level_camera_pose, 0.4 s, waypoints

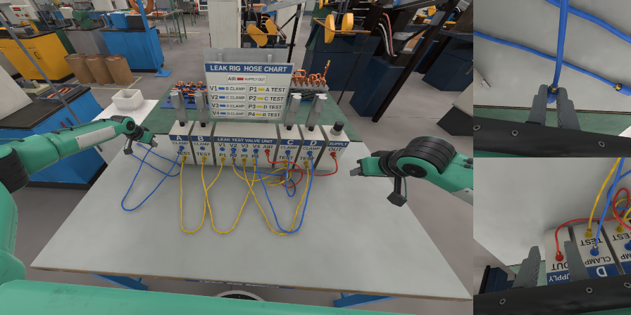R 410 446 368, 3 86 50, -100 0 6, 34. L -426 585 673, 15 88 45, -95 1 30, 14. Base. Camera 1460, 0 71 70, 100 0 0
R603612342503586550400500506034 L393646418515588545405501530014 B500500500

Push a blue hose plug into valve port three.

R602612342 L412628394513588546404500527000
